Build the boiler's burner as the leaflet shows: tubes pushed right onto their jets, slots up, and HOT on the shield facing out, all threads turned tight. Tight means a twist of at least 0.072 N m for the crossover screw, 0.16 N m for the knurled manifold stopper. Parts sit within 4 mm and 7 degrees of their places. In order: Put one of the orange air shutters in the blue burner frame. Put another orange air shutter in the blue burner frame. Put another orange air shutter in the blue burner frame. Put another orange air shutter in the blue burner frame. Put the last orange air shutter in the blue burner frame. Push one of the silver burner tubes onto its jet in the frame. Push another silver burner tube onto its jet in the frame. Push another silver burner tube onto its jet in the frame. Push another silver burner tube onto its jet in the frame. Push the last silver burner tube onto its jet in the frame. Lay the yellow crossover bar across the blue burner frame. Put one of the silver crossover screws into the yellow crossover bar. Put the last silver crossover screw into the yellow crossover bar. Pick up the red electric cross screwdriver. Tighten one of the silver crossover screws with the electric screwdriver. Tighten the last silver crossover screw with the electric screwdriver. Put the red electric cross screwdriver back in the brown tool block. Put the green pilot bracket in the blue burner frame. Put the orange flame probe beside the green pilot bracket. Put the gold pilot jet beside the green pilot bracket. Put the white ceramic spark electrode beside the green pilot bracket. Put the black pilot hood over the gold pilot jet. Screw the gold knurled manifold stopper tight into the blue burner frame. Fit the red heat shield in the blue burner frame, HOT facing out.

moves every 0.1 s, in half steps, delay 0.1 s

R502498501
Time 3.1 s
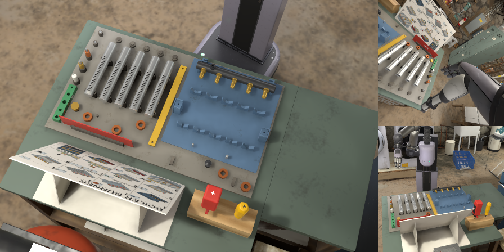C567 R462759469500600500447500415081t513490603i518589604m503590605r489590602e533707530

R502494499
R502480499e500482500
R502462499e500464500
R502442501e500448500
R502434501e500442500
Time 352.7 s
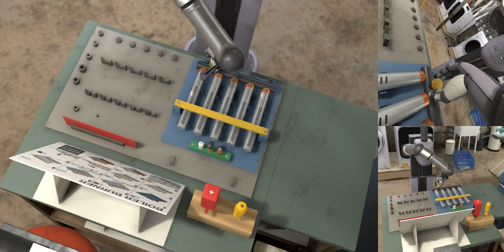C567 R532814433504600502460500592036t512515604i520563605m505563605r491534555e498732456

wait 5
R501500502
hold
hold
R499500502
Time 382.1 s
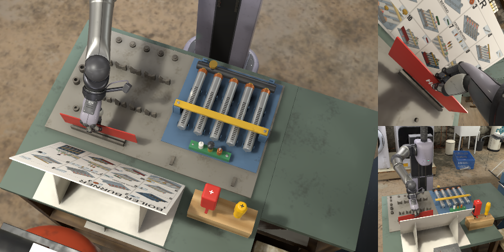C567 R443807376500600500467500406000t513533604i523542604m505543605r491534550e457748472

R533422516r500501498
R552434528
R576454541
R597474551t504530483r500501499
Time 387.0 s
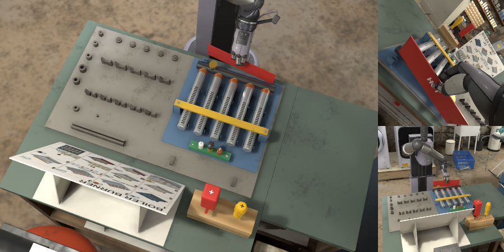C567 R553808433501600496471497404000t514535604i517546605m506543605r491536547e497723461

hold
R501498502496492501500
R501498502491482502500
R501500504487474502500
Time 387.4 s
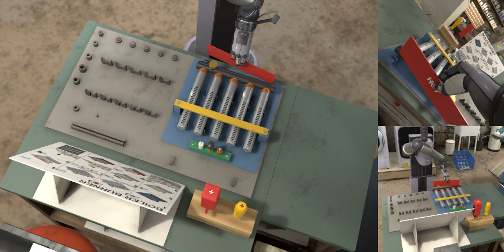C567 R553808433501600495475495403000t514535604i517546605m506543605r491536547e496723461

R501500504485474502500t501528484i499485492
R501500504489480501500
hold
hold
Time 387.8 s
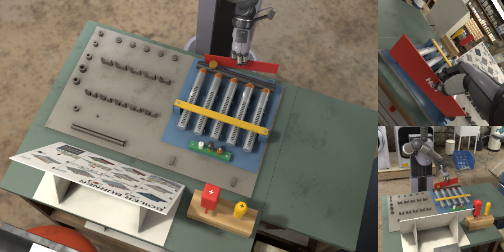C567 R553808434501599488486489402000t514534604i523544604m507543606r491536547e496722461

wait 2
R501496504
R500494508
R500492513498500501500
R499492516
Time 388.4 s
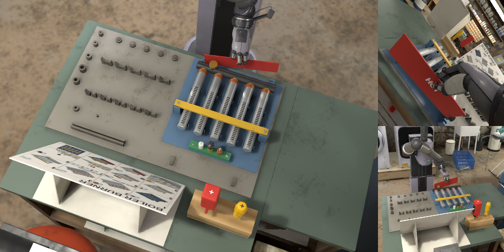C567 R553808434501599488487488402000t514534604i523544604m507543606r491536547e495721462

R501494517
R500498513
R502504509
R501510504
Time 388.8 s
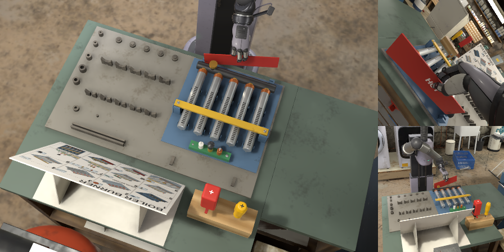C567 R553807437500599487487487402000t514534604i523544604m507544606r491536547e496721462

R499512502m497484489
R498510501
R496506501
hold
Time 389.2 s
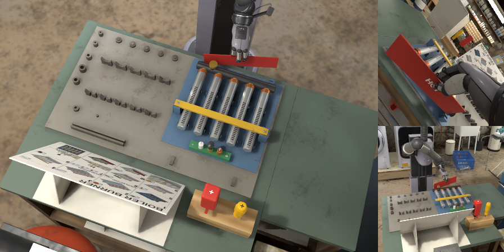C567 R553809437500599487487487402000t514534604i523543604m505544606r491536547e497722461

hold
R499498502
hold
Rt503529484i493486493m498483489
hold
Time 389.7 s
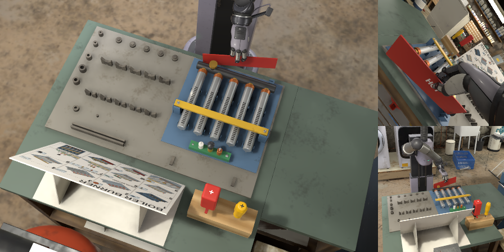C567 R552810437500599487487487402000t513534604i523543604m505544606r491536547e496722461

hold
R500494500i497487494m498484489
R500490500500502500500
R504488493498514501500
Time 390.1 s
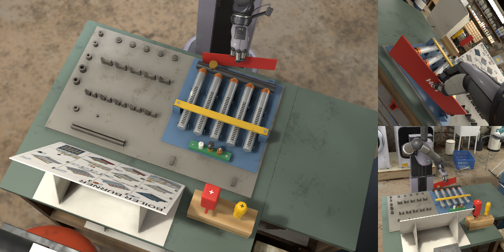C567 R552809437500599487487487402000t513535604i521544605m505544606r491536547e496721462

R506490487496528505500i494485493m498483489
R509494482493538508500
R509498484493538508500
R507500490494526507500i497486493
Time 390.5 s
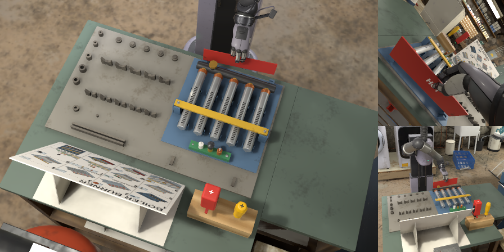C567 R553808435496599486473485405000t513535604i519545605m506543605r491536547e502722461

R504500495497514503500
hold
hold
hold
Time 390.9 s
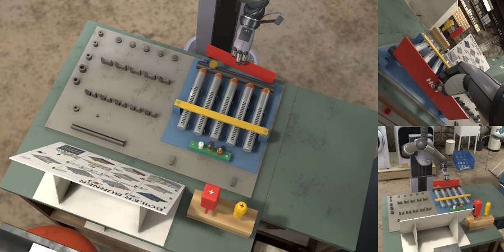C567 R553808434492598484466483408000t513535604i520545605m506543605r491536547e505723460

R500498500499494498500
R498498499499488496500
R498498499500482494500
R498500499500480492500
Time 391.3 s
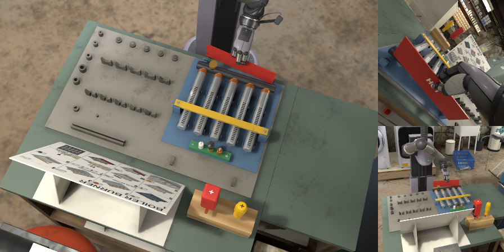C567 R553808433494599484469483407000t513535604i520545605m506543605r491536547e503722460

R500500500500484494500
hold
hold
hold
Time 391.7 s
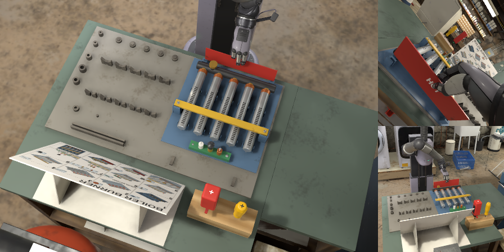C567 R553808433499599483476484404000t513535604i520545605m506543605r491536547e500722461

hold
R500500500
hold
R500506500
R500510500
R500512500
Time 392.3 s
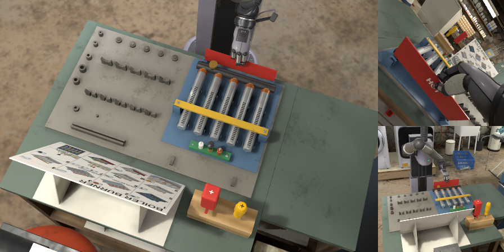C567 R553809433499599483476484404000t513535604i520545605m506543605r491536547e501723460

R498510501
hold
R495502503
Rt502528485
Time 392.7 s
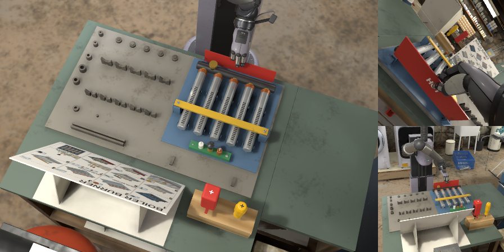C567 R553811433499599483476484404000t513535604i520545605m506543605r491536547e501723460

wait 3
R501498502
hold
R503500505
hold
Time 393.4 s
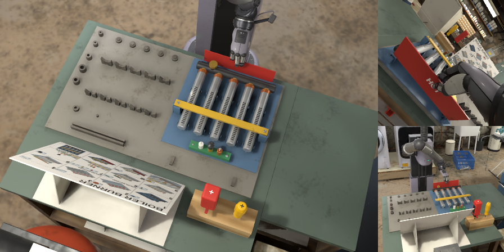C567 R552811434499599483476484404000t513534604i520545605m506543605r491536547e501723460

R503504505
R501506502
R501508502
R500508500
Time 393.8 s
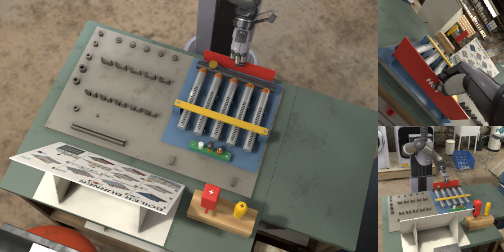C567 R553812434499599483476484404000t513534604i520545605m506543605r491536547e501724460

hold
hold
hold
hold
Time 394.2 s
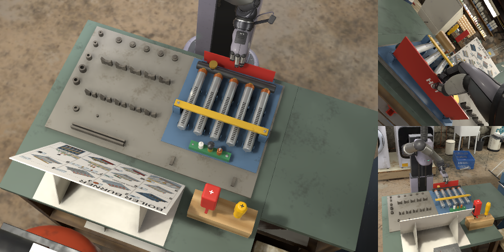C567 R552813434499599483476484404000t513534604i520545605m506543605r491536547e501724460

R501502502501500502500
R501508502
R502516501503500505500
R502520501
R500520500501500504500
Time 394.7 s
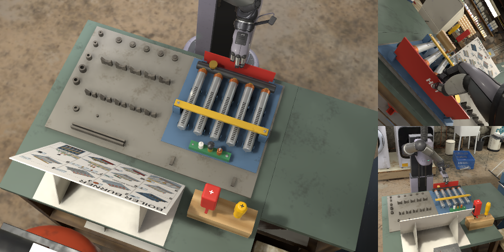C567 R553815434497599485476484404000t513534604i520545605m506543605r491536547e503725459

R499518502
hold
hold
hold
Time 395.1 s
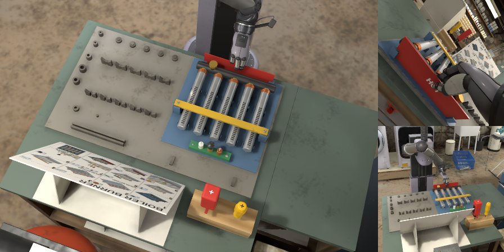C567 R553817434496599484477484404000t513535604i520545605m506543605r491536547e504727458

Rt500522489i498489495m498488492
Rt500508498i499496499m499496498
Rt500499500i499501500m500501500
R500502500t500498500i500502500m499502500
Rt500497500i500503500m500503500
Rt500496500i500504500m500504500
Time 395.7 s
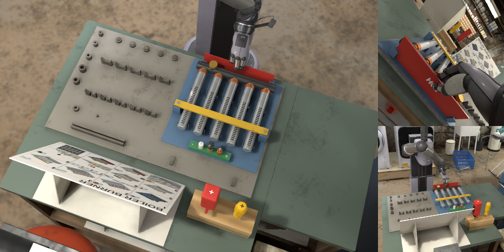C567 R553817434496599484477484404002t514532604i520547605m506546606r491536547e504727458

Rt499491500i499508500m500509500r500499504
Rt499493500i500506500
Rr500499504
Rr500499504
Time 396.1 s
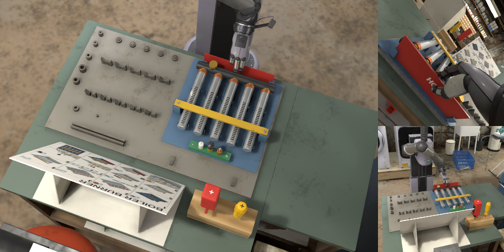C567 R553817434496599485477484404017t513525604i520554605m506554606r491535550e504727458

Rr500499504
hold
hold
R500492500r500500501
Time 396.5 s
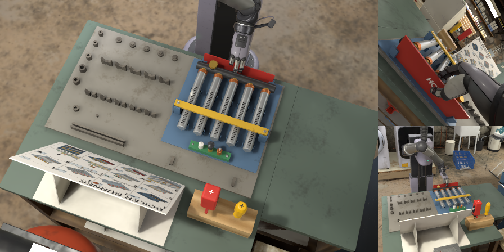C567 R553817434496599484477484404019t513524604i520555606m506555606r491534555e504727458

R500482500
R499462502e481482509
R496446501
R482434497502500501500
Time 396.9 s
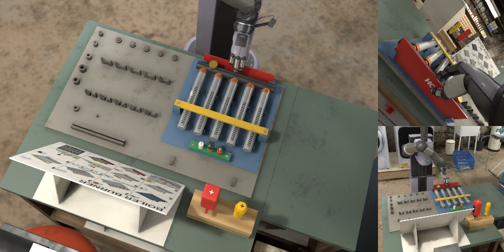C567 R553814434496599485476484404019t513524604i520555606m506555606r491534555e502725459

R460430493
R427438485504502499500
R398450478505504497500
R369464472507504498500
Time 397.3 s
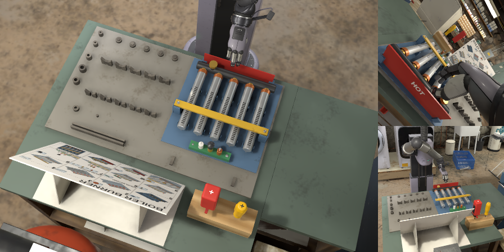C567 R546804433496599486476485404019t513524604i520555606m506555606r491534555e490718465

R351474469507504498500
R342482470507504498500e358498586
R337484473507506498500e364508596
R336486477507506498500e375514605
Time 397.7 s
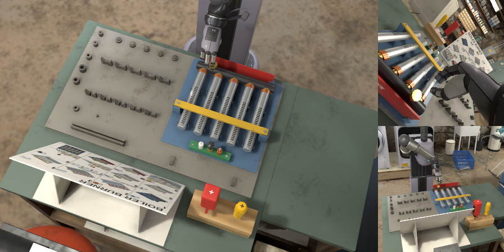C567 R522799428497599490474489404019t513524604i520555606m506555606r491534555e468716478

R335484481509506498500e390518612
R336484485509506498500e404524614
R337484488509506498500
R336484492507506498500
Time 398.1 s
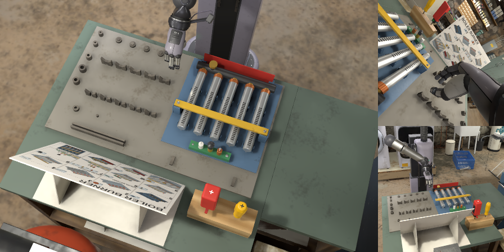C567 R495797425498600494470494405019t513524604i520555606m506555606r491534555e451719496

R340484493507504498500
R354484495506504500500
R375488499506504500500
R408490500
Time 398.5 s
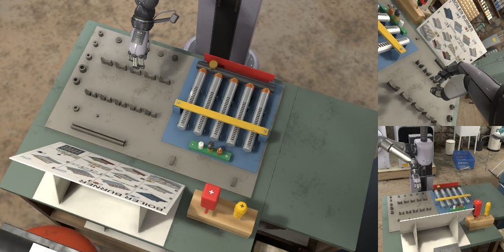C567 R470795424500600498468498405019t513524604i520555606m506555606r491534555e444724510

R439494501
R467494499502500501500
hold
hold
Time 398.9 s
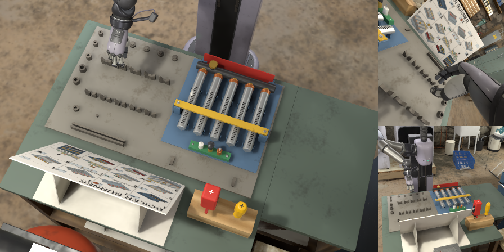C567 R460794424500600500467500406019t513524604i520555606m506555606r491534555e442726514

hold
hold
hold
hold
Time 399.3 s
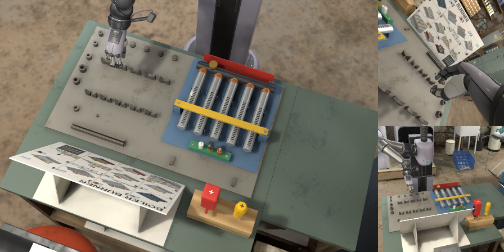C567 R459794424500600500467500406019t513524604i520555606m506555606r491534555e442726514

hold
hold
hold
hold
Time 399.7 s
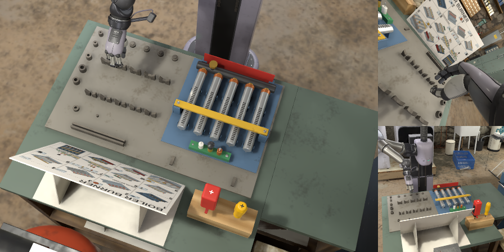C567 R459794424500600500467500406019t513524604i520555606m506555606r491534555e442726514

hold
hold
hold
hold
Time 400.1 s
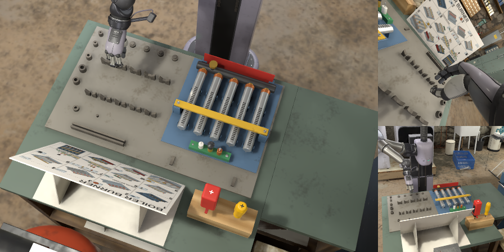C567 R459794424500600500467500406019t513524604i520555606m506555606r491534555e442726514

done
